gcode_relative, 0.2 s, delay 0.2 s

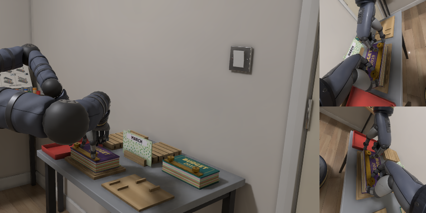R 470 -113 78, 0 0 -100, 33 95 0, 19, tips 15 23 125, 15 70 126, 7 43 73, -10 41 65, -21 39 59. L 448 6 78, 0 0 -100, -73 68 1, 18, tips 15 -24 124, 15 -70 125, 7 -43 73, -10 -42 64, -22 -39 59. Base. Camera 104 -1150 482, 50 84 -21, 86 -51 4

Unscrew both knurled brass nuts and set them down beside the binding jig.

T1 G91 G1 X0.5 Y-0.4 Z0.2 A0.0 B0.0 C-12.3 S18.4
T1 M100 (middle) -1.0 -0.1 0.8
T2 G91 G1 X0.7 Y-0.2 Z0.6 A-0.4 B-0.2 C-12.2 S18.2
